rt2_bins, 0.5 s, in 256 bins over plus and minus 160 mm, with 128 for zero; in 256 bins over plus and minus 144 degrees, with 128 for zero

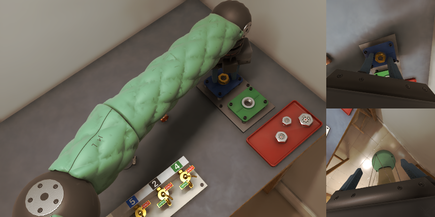R 444 -33 336, 0 0 -100, 0 -100 0, 110. L 934 209 53, 0 0 -100, 8 -100 0, 40. Camera 448 323 810, 47 6 -88, -5 -99 -10

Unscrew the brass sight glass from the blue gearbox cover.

0 128 128 128 128 128 128 0 128 128 124 128 128 128 255
